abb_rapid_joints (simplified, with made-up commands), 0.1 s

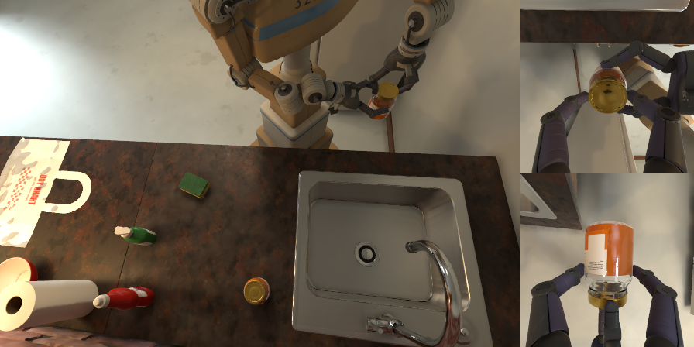R joints -10 -9 -8 115 -53 -40 -84, 361 24 186, 54 75 -38, -82 58 0, 63, tips 0 -38 145, 0 41 147. L joints 117 -10 -124 89 -51 27 -121, 364 31 229, 0 0 -100, -67 -74 0, 55, tips 0 37 146, 0 -35 147. Torso joints 700. Camera 564 -534 879, -35 16 -92, 63 77 -10
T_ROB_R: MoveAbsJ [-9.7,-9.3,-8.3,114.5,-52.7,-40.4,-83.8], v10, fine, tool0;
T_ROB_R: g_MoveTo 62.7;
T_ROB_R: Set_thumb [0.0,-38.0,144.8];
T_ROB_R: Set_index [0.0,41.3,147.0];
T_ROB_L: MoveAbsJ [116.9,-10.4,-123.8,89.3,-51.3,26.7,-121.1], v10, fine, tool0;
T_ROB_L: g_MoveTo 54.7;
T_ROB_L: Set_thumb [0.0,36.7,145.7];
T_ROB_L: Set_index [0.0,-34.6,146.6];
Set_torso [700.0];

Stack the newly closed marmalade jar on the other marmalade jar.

T_ROB_R: MoveAbsJ [-8.3,-8.4,-8.1,113.9,-54.8,-39.7,-81.9], v60, fine, tool0;
T_ROB_R: g_MoveTo 47.5;
T_ROB_R: Set_thumb [0.0,-7.3,136.9];
T_ROB_R: Set_index [0.0,-9.2,126.8];
T_ROB_L: MoveAbsJ [116.9,-10.2,-123.3,89.2,-51.9,26.8,-119.3], v20, fine, tool0;
T_ROB_L: g_MoveTo 60.4;
T_ROB_L: Set_thumb [0.0,40.7,145.7];
T_ROB_L: Set_index [0.0,-38.6,146.6];
